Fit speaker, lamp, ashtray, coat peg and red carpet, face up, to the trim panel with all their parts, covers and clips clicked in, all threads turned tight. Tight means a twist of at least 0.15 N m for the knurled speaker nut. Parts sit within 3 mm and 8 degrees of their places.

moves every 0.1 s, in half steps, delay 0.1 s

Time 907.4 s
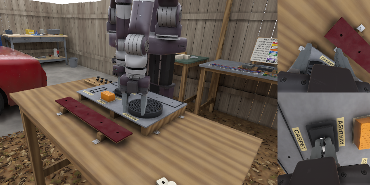C520 R482582479500600501432500427011e481455482 L499573394500600500403500523055e510452420

R499510502
R499510502
R499510502
R499508502
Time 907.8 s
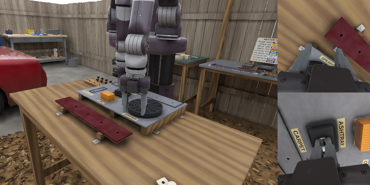C520 R482584479500600500432500427011e481457481 L499573394500600500403500523055e510452420

hold
hold
hold
R499506502
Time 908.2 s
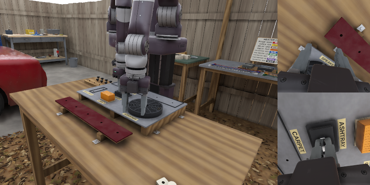C520 R482585479500600500432500427011e481458481 L499573394500600500403500523055e510452420

R499514502
R500518500
R500522500 L499500502
R500524500
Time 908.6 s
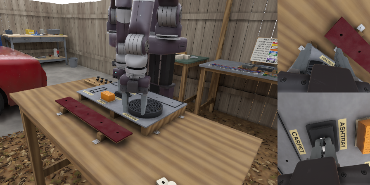C520 R482586479500600500432500427011e481459480 L499573395500600500403500523055e510452420

hold
R498500499
hold
hold
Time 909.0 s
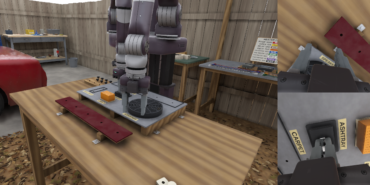C520 R482586479500600500432500427011e481459481 L499573394500600500403500523055e510452420

hold
hold
R500492500
R500484500
